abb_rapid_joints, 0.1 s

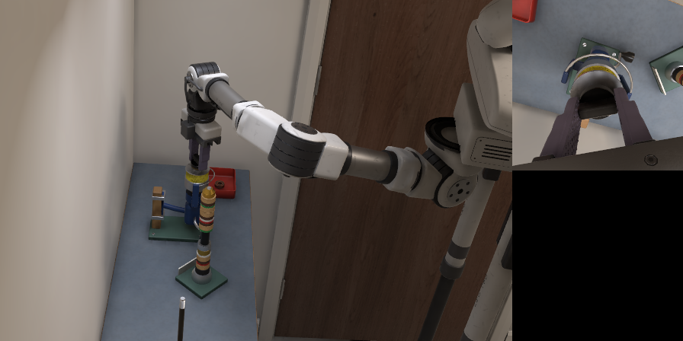R joints -31 107 97 88 73 85 -97, 786 -127 222, 0 1 -100, -66 75 1, 35. Torso joints 652. Camera 543 1287 1189, 6 -82 -56, -98 -14 10
MoveAbsJ [-31.0,106.6,96.6,88.3,73.4,84.5,-97.2], vmax, fine, tool0;
g_MoveTo 35.0;
Set_torso [652.5];

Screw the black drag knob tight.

MoveAbsJ [-31.1,104.7,94.6,87.9,74.8,86.5,-70.3], vmax, fine, tool0;
g_MoveTo 0.1;
